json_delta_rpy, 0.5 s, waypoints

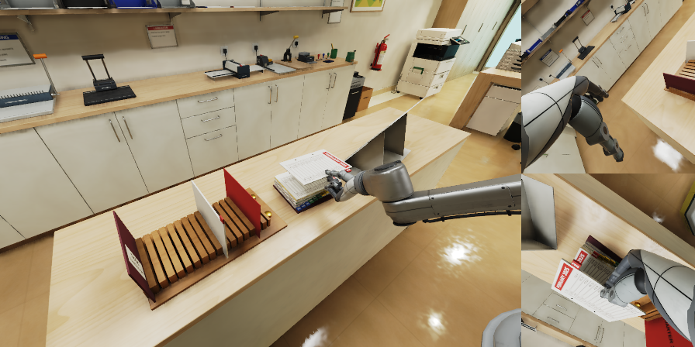R 636 -378 135, 97 24 -8, -8 -2 -100, 0, tips 18 45 134, 18 58 135, 7 48 68, -11 46 60. L 430 498 378, 0 0 -100, -100 -1 0, 104, tips 9 10 133, 25 -112 135, 6 -113 135, -11 -113 131. Base. Head -14 38. Camera 138 -21 587, 76 -19 -62, -24 -97 0

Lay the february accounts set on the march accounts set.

{"right": {"position": {"x": -6.3, "y": -0.5, "z": -36.0}, "rotation": {"roll": 0.0, "pitch": -0.2, "yaw": 0.6}, "thumb": {"thumb_x": 5.5, "thumb_y": 39.4, "thumb_z": -23.9}, "index": {"index_x": 8.8, "index_y": -41.3, "index_z": -27.1}, "middle": {"middle_x": 0.0, "middle_y": -0.1, "middle_z": -0.2}, "ring": {"ring_x": 0.0, "ring_y": -0.9, "ring_z": 0.6}}, "left": {"position": {"x": 0.1, "y": 1.1, "z": -0.5}, "rotation": {"roll": 0.2, "pitch": -0.1, "yaw": -0.2}}, "base": {"forward": 0.2, "left": 0.0, "turn_left": 0.0}}
